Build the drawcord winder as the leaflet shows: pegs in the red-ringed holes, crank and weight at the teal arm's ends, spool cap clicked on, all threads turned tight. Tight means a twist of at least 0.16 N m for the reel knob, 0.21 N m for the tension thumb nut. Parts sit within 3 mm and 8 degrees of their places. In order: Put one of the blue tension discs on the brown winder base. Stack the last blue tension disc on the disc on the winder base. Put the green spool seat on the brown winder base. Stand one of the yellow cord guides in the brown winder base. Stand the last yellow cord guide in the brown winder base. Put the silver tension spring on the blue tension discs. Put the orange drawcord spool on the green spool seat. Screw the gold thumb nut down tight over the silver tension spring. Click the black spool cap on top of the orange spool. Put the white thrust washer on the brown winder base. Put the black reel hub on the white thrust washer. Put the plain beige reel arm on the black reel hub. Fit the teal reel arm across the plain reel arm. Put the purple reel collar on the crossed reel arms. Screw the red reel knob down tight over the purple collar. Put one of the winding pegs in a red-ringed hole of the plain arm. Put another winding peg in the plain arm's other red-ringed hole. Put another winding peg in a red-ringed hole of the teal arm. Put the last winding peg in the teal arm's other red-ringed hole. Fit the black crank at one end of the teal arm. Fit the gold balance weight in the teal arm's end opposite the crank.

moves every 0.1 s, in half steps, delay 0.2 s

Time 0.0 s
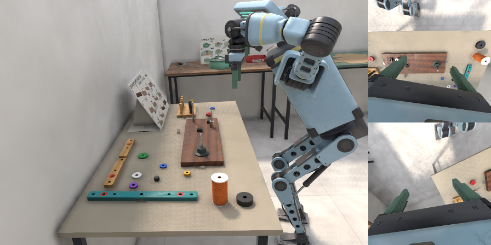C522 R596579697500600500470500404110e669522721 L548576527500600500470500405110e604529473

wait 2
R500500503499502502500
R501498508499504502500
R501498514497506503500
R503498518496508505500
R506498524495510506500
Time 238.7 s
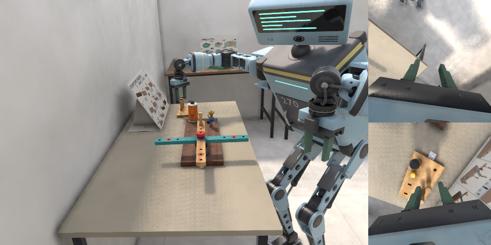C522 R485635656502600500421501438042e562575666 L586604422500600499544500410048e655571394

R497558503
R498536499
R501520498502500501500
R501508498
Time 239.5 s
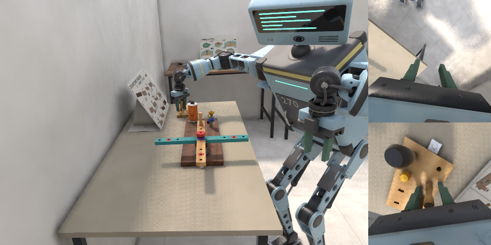C522 R485650657501600501421501438042e560576666 L586604422500600499544500410048e654571394

R500500500500500500466
hold
hold
hold
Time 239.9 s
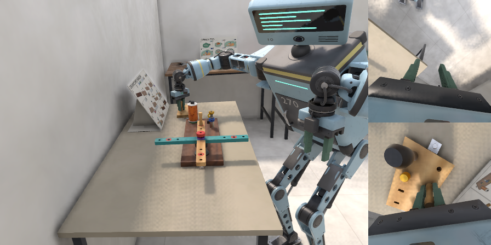C522 R485650657501600501421502438017e560576666 L586604422500600499544500410048e654571394

R500484500
R500460500
R502434491
R506416477
R507412454498500499500
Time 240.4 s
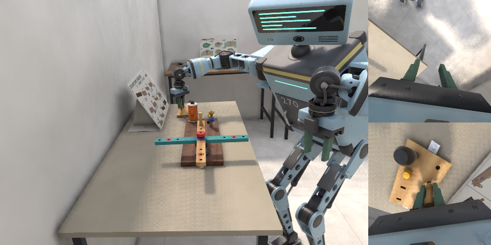C522 R485641656501600501421501438017e562575666 L586604422500600499544500410048e654571394

R506418427
R507430407
R509444396
R512454390
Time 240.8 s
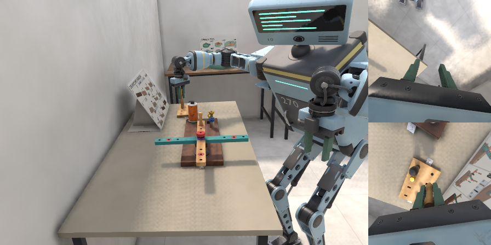C522 R487623642500600501421501438017e561574666 L586604422500600499544500410048e654571394

R511462387
R511468384
R511474384
R511478384
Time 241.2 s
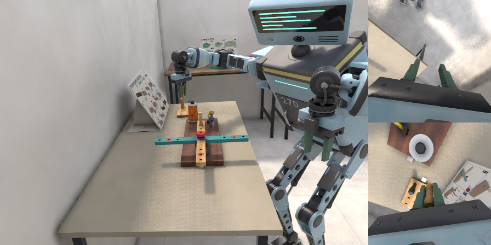C522 R490614617500600501421501439017e552575661 L586604422500600499544500410048e654571394

R511482381
R511486381e439488449 Le498500499
R511490381e438484440
R512490380e439490436
